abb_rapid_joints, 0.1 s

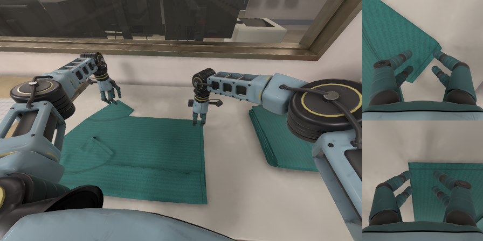R joints 103 -5 -120 58 -61 72 44, 527 42 48, 0 0 -100, -98 -20 0, 39, tips 19 -28 131, 19 28 131, -19 28 131, -19 -28 131. L joints 90 50 -99 34 -82 85 -5, 555 538 48, 0 0 -100, 98 20 0, 39, tips 19 28 131, 19 -28 131, -19 -28 131, -19 28 131. Torso joints 564. Base. Head 15 50. Camera 129 22 509, 62 17 -77, 26 -97 0
T_ROB_R: MoveAbsJ [103.3,-5.2,-119.7,58.2,-61.5,72.1,43.6], vmax, fine, tool0;
T_ROB_R: g_MoveTo 39.3;
T_ROB_R: Set_thumb [18.7,-27.8,131.3];
T_ROB_R: Set_index [18.6,27.7,131.2];
T_ROB_R: Set_middle [-18.6,27.9,131.1];
T_ROB_R: Set_ring [-18.6,-28.1,131.2];
T_ROB_L: MoveAbsJ [89.6,49.7,-98.9,34.0,-82.4,84.6,-4.6], vmax, fine, tool0;
T_ROB_L: g_MoveTo 39.4;
T_ROB_L: Set_thumb [18.7,27.8,131.3];
T_ROB_L: Set_index [18.6,-27.8,130.9];
T_ROB_L: Set_middle [-18.6,-28.0,131.2];
T_ROB_L: Set_ring [-18.6,28.0,130.9];
Set_torso [563.6];
Set_base [0.0,0.0,0.0];
Set_head [15.0,50.0];

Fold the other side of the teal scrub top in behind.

T_ROB_R: MoveAbsJ [101.0,-6.0,-120.7,56.7,-62.3,70.6,43.1], vmax, fine, tool0;
T_ROB_R: g_MoveTo 39.1;
T_ROB_R: Set_thumb [18.7,-27.6,131.3];
T_ROB_R: Set_index [18.6,27.8,131.1];
T_ROB_R: Set_middle [-18.6,28.0,131.1];
T_ROB_R: Set_ring [-18.6,-28.4,131.1];
T_ROB_L: MoveAbsJ [87.1,48.4,-98.6,31.3,-81.7,82.7,-6.2], vmax, fine, tool0;
T_ROB_L: g_MoveTo 39.6;
T_ROB_L: Set_thumb [18.7,28.0,131.4];
T_ROB_L: Set_index [18.6,-28.0,130.9];
T_ROB_L: Set_middle [-18.6,-28.1,131.2];
T_ROB_L: Set_ring [-18.6,28.1,130.9];
Set_base [0.1,0.0,0.0];
Set_head [14.9,50.0];
